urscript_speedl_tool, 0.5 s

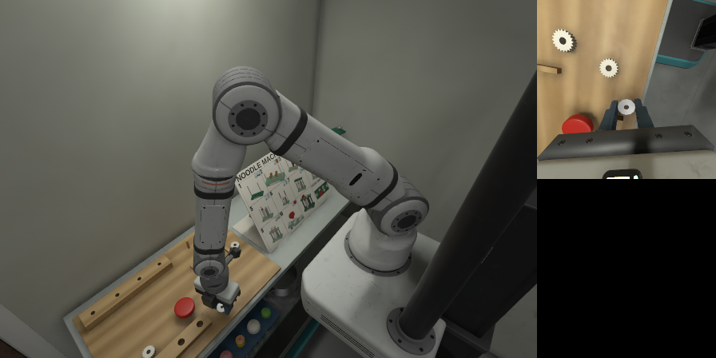R -151 748 385, 0 100 0, 90 0 -43, 29. Base. Camera 793, -2 61 79, 100 3 0

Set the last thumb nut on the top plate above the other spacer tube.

speedl(in_tool([0.104, -0.001, -0.100, 0.00, 0.01, -0.12]), a=5)
rq_move(254)
set_base([0.000, 0.000, 0.000])
